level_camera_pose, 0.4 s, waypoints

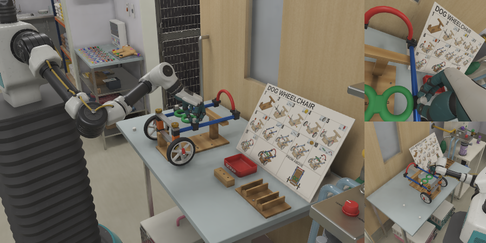R 19 566 1245, 2 100 2, 100 -2 -7, 8, tips 15 35 124, 24 58 126, 6 59 125, -10 42 56, -22 42 51. Base. Camera 734, -2 42 91, 100 5 0
R505642561502600502600498493008t500500500i500500500m500500500r500500500l500500500 B500500500

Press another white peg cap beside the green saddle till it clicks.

R504642561502600502600498493025t500490500i500513499m500511500r500498504l501498504
